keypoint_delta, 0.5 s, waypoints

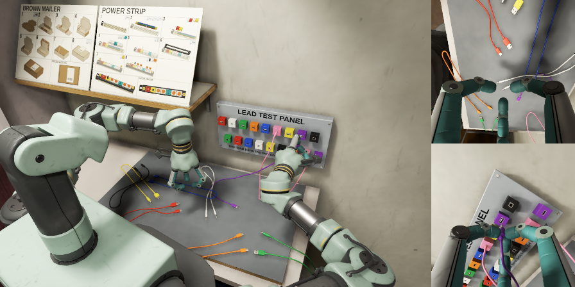R 239 552 789, 46 0 89, -1 100 1, 6, tips 0 -13 133, 9 7 133, -4 7 131. L -128 658 731, 0 100 0, -20 0 98, 27, tips 0 21 132, 19 -11 132, -19 -11 133. Base. Camera 799, -3 56 83, 100 6 0

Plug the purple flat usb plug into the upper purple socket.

R511497516497511502499500499t500505497i495496496m500495499 L500500500501501496499501504t500500500i500500500m500500500 B500500500
